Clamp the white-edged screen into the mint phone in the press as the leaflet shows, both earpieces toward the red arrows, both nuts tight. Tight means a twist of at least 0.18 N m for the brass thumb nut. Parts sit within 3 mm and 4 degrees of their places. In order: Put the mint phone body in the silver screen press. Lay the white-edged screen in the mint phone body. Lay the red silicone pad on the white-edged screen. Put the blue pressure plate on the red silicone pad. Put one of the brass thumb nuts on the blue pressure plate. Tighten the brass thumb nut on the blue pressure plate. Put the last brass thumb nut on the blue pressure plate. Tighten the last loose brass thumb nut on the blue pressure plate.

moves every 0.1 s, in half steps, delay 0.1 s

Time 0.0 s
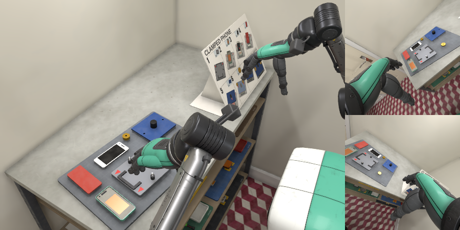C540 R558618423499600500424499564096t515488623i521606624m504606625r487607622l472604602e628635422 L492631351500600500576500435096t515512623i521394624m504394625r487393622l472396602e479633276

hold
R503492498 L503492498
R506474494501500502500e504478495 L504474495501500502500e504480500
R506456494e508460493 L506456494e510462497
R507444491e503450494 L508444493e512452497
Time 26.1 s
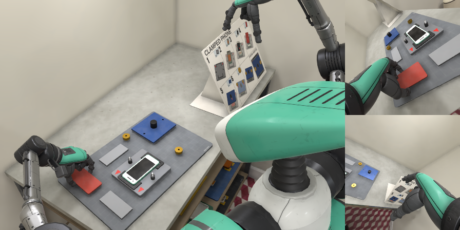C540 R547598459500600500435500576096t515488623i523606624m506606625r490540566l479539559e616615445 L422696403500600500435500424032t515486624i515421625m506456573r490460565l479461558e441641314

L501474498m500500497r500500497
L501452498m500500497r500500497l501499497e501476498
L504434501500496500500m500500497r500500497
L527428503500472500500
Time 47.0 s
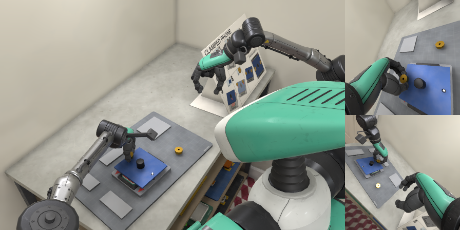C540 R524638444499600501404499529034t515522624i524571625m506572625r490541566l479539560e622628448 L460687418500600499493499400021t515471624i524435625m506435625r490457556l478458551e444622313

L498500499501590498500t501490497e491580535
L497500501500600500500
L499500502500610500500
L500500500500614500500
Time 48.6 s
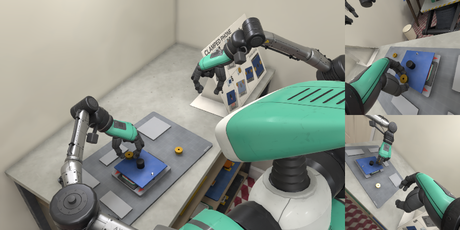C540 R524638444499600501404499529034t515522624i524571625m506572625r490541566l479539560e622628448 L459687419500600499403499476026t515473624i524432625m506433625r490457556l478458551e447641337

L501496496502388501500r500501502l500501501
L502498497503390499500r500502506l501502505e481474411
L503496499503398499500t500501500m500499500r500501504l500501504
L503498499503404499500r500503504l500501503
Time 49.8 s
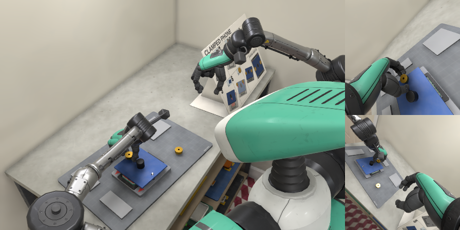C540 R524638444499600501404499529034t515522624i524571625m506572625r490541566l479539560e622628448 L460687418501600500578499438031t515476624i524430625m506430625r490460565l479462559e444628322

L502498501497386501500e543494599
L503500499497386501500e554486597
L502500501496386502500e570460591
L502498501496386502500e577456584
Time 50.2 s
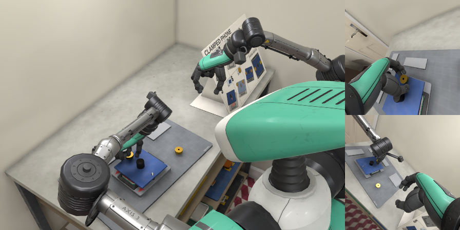C540 R524638444499600501404499529034t515522624i524571625m506572625r490541566l479539560e622628448 L460687419501600500599499517031t515476624i524430625m506430625r490460566l478461560e452625342

L502496501499386502500t500498500i500502500m500503500
L499498502500386500500t500495500i500505500m500505500e548518558
L497500501498392499500m500505500e542524549
L500496500500430500500t500496500i500505500m500505500
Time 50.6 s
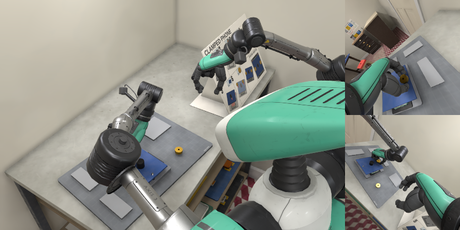C540 R524638444499600501404499529034t515522624i524571625m506572625r490541566l479539560e622628448 L459687419500600500552500586025t515473624i524433625m506433626r490460566l478461560e465622358

L503500499500478500500t500498499i500501499m500502499
L503498499500536500500t501494498i499502499m500503498r500500498l501500498
L503500499500584500500t501490497i499504498m500505497r500500497e484462473
L501498498500606500500l501500497
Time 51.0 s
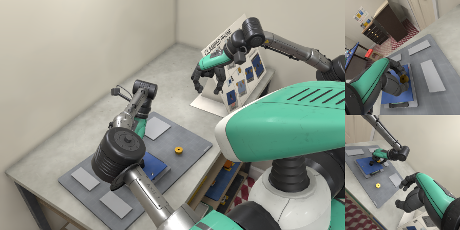C540 R524638444499600501404499529034t515522624i524571625m506572625r490541566l479539560e622628448 L459687419500600500551500586022t516471624i524434625m506434625r490460565l479461559e467623361

L501498498500610500500i499505499m500506498r500500497
L501498498498610499500t499492498r500500497l501500497
L499498497500610500500r500500497
L499498497500608500500t499491498r500500497l500500498
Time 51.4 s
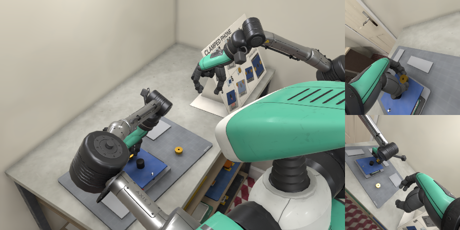C540 R524638444499600501404499529034t515522624i524571625m506572625r490541566l479539560e622628448 L460687419501600499599499510021t516471624i523435625m506435625r490460561l480461555e458614345

L501498496500608500500i500504499m500504499r500500497l500500498e454496413
L499498497500610500500
L499498497500610500500r500499498l500499498e459516406
L499498497501606498500
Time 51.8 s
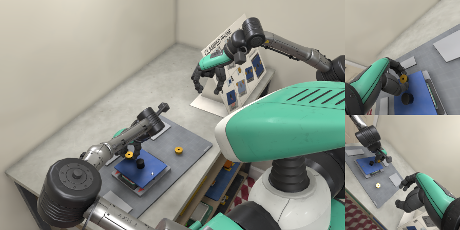C540 R524638444499600501404498529034t515522624i524571625m506572625r490541566l479539560e622629448 L460687418500600498582499442021t516471624i524435625m506434625r491460558l479461553e451615330

L499498497501604498500e474526426
L498498499501596498500t498492498m500506498r499499499l500499499
L498498499501586498500
L496498499499582497500
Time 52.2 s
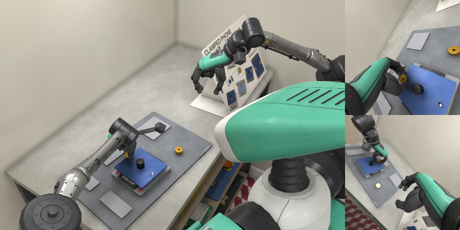C540 R524638444499600501404499529034t515522624i524571625m506572625r490541566l479539560e622629448 L460687418499600499521499402021t515470624i524435625m506434625r490459557l479459552e445620315

L496498499499580497500r500499499l500499499
L497500501499580497500e486568510
L494500501499584497500e490576527
L494500501499594497500
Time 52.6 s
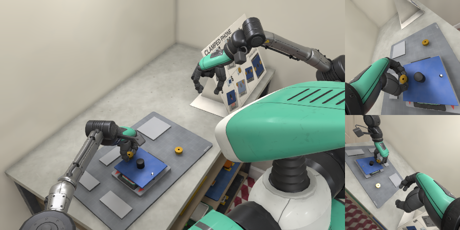C540 R524637444499600501404498529034t515522624i524571625m506572625r490541566l479539560e622628448 L460687418498600499454499411021t515471624i524435625m506434625r490458556l478458551e442634315

L497500501499602497500
L499500502498606496500
L499500502498598496500t499495499i500503500m500503499e529512595
L499500502499572497500t500499500i500501500m500501500
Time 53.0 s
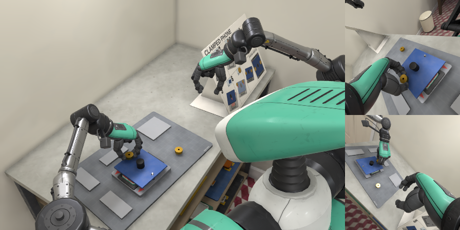C540 R524638444499600501404499529034t515522624i524571625m506572625r490541566l479539560e622628448 L459687418499600500409499459021t515471624i524435625m506434625r490458556l478458551e444640327

L500500500498542499500t500501500i500499500m500499500
L500500500497518501500t499502500i500499500m500499500
Lt499502500i500498500m500498500
L500500500498500499500t499502500i500497500m500497500
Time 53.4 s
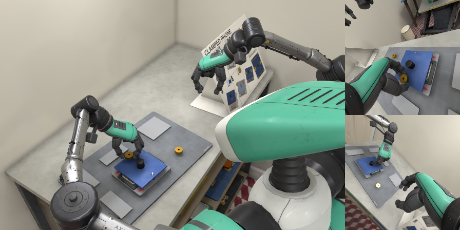C540 R524638444499600501404499529034t515522624i524571625m506572625r490541566l479539560e622628448 L459687419499600500401499485025t516473624i524433625m506432626r490458556l478458551e447641338

Lt500502500
Lt500503500r500501502l500501501
L501498498500482500500r500501504l500502504
L501498498500440500500l501503504e476494439
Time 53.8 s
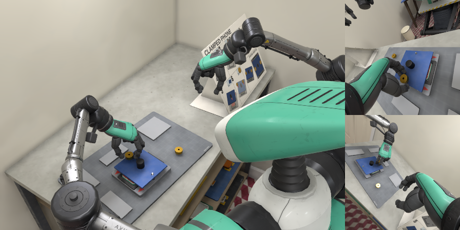C540 R524638444499600501404499529034t515522624i524571625m506572625r490541566l479539560e622628448 L459687419500600499401500484030t515475624i524430625m506430626r490458557l478459551e447641338

L499498497500402500500r500501506l501501505
L501498496502388501500r500501505
L502498497502390501500r500501505l500500503e484468415
L503498499503400499500r500500502l500501502e495450435
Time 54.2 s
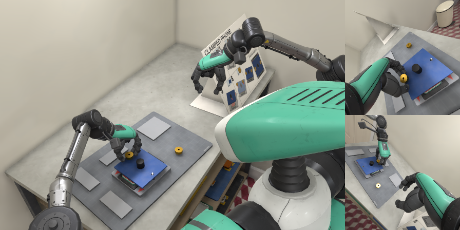C540 R523638444499600501404499529034t515522624i524571625m506572625r490541566l479539560e622628448 L459687418499600499435498424031t515476624i524430625m506430626r490460564l479460557e442639322

L503498499503408499500r500500502l500500502
L501498498502414501500
L501498498500416500500
L503498499500414500500e512458510
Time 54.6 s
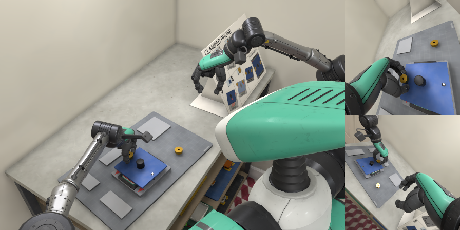C540 R524638444499600501404499529034t515522624i524571625m506572625r490541566l479539560e622628448 L460687418500600499497499400031t515476624i524430625m506430626r490460566l478461559e442630312

L502500501502410501500
L502498501501404503500e518464550
L502498501499396502500
L501498503499390502500e533468588
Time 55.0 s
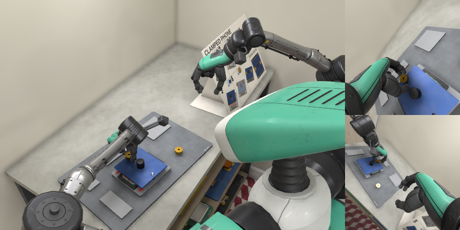C540 R524638444499600501404499529034t515522624i524571625m506572625r490541566l479539560e622629448 L460687418501600499560499420031t515476624i524430625m506430626r490460566l478461559e445622318

L501498503499386502500
L500498500499386502500e547486600
L503502499497386501500
L502500501497386501500
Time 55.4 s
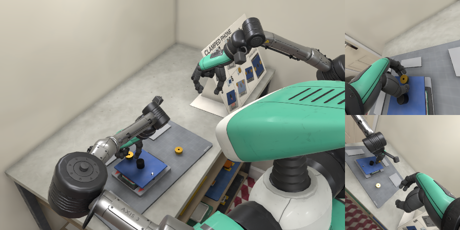C540 R524638444499600501404499529034t515522624i524571625m506572625r490541566l479539560e622628448 L460687418501600500600499492031t515476624i524430625m506430626r490460566l478461559e452617337

L502502501497386501500e555508584
L502500501497386501500t500499500i499501500m500502500e557508573
L502496501497386501500t500495500i499505500m500506500e553518565
L502498501498388499500e544526553
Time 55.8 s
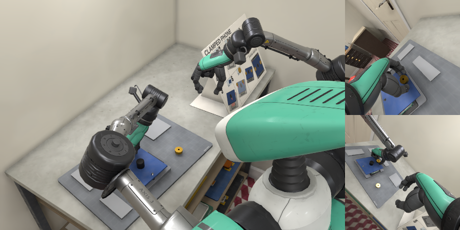C540 R524638444499600501404498529034t515522624i524571625m506572625r490541566l479539560e622628448 L459687419500600500564500577028t515475624i524432625m506432626r490460566l478461559e465621358

L500498500500420500500t500496500i500505500m500505500
Lt500499500i500501500m500502499
L504500498498526499500t500495499i500502499m500505498r500500498l501500499
L503500499498576499500t501490497i499504498m500506497r500500497l501500497e485466471
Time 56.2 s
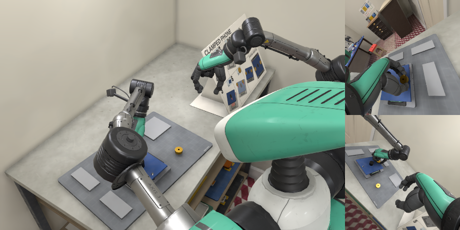C540 R523638444499600501404499529034t515522624i524571625m506572625r490541566l479539560e622628448 L459687419500600499535501594023t515472624i524434626m506434626r490460566l478461559e468624362

L503500499500602500500
L501498498500610500500t500490497i499506499m500507498r500500497l501500497
L501498498500610500500r500500497e462464437
L499498497500610500500t499490498m500506498r500500497l500500498
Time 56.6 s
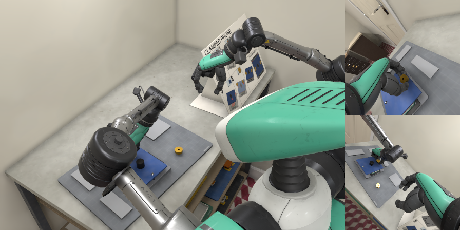C540 R524638444499600501404499529034t515522624i524571625m506572625r490541566l479539560e622628448 L460687419500600499594500535021t517471624i523435625m506435626r490460562l479461555e461615350

L499498497500610500500r500500497l500500498
L501498498498610499500
L501498498499608497500t498489497r500499497l500499498
L499498497501608498500e457516405
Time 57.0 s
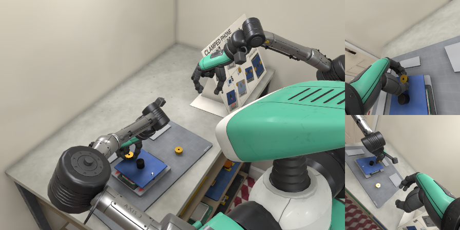C540 R524638444499600501404499529034t515522624i524571625m506572625r490541566l479539560e622628448 L460687418500600498593499464021t516471624i523435625m506435626r490460559l479460553e454613337

L499498497501608498500
L499498497501606498500r499499499l500499499e470530421
L499498497501598498500
L498498499501588498500
